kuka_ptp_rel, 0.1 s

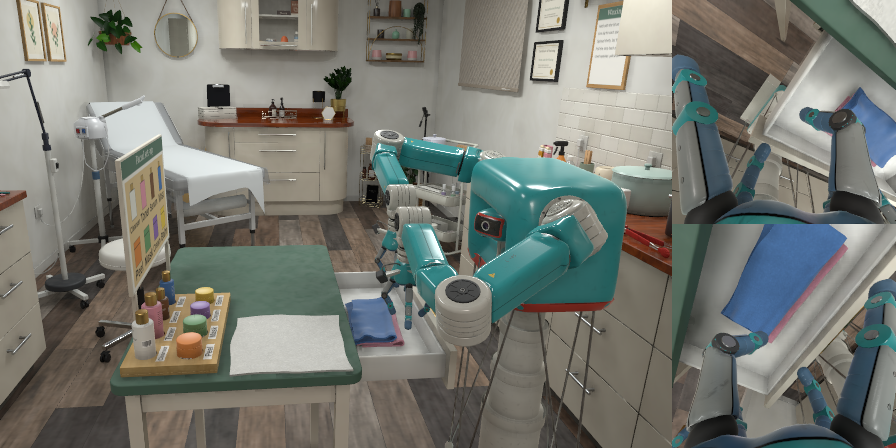R joints 98 36 -90 116 94 -72 -74, 342 -57 890, 0 0 -100, -99 13 0, 50, tips 0 -32 123, 96 0 108, 0 31 123, -92 0 112. L joints 59 46 -50 127 -101 106 78, 346 166 891, 0 -1 -100, 99 -13 0, 49, tips 0 31 123, 96 0 109, 0 -31 123, -95 0 109. Torso joints 399. Base. Camera 533 1257 1426, -2 -96 -29, -100 1 2

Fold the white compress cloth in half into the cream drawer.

R: PTP_REL {A1 0.03, A2 0.06, A3 0.01, A4 0.18, A5 -0.05, A6 0.02, A7 0.14}
R: GRIP(49.8)
L: PTP_REL {A1 0.03, A2 -0.03, A3 0.00, A4 0.13, A5 0.01, A6 0.05, A7 0.16}
L: GRIP(49.4)
SET_base({forward 8.6, left -2.2, turn_left 2.60})
